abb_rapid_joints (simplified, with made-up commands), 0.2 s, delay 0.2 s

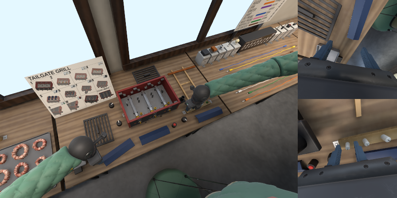R joints 79 55 -120 120 -118 60 75, 554 -265 41, 0 0 -100, -1 -100 0, 36. L joints 76 73 -110 130 -116 68 -15, 502 360 131, 0 0 -100, -98 -21 0, 80. Torso joints 908. Base. Camera 330 186 905, 41 -23 -88, -41 -91 4
T_ROB_R: MoveAbsJ [79.1,54.7,-120.4,119.6,-118.1,60.3,75.0], v10, fine, tool0;
T_ROB_R: g_MoveTo 36.2;
T_ROB_L: MoveAbsJ [76.4,73.2,-109.5,130.1,-115.6,68.2,-15.3], v10, fine, tool0;
T_ROB_L: g_MoveTo 80.0;
Set_torso [908.5];
Set_base [0.0,0.0,0.0];

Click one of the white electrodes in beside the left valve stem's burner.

T_ROB_R: MoveAbsJ [79.0,54.1,-121.4,118.9,-118.5,59.3,75.4], v20, fine, tool0;
T_ROB_R: g_MoveTo 4.7;
T_ROB_L: MoveAbsJ [76.4,73.2,-109.5,130.1,-115.7,68.2,-15.2], v10, fine, tool0;
